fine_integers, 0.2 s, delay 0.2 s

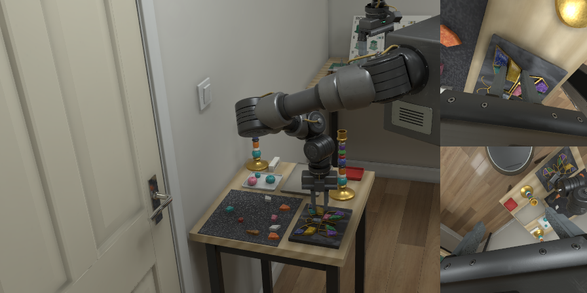R 315 -32 484, 0 0 -100, 0 100 0, 110. L 347 196 34, 0 1 -100, -75 -66 -1, 26. Camera -698 1339 989, 73 -54 -42, -62 -78 -9
31545,-3160,48438,-14,-31415,-1,11000,34704,19625,3383,-28537,12980,2,2644

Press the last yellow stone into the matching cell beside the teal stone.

31526,-3178,48440,-32,-31414,1,11000,33729,18884,4140,-28544,12986,1,2643
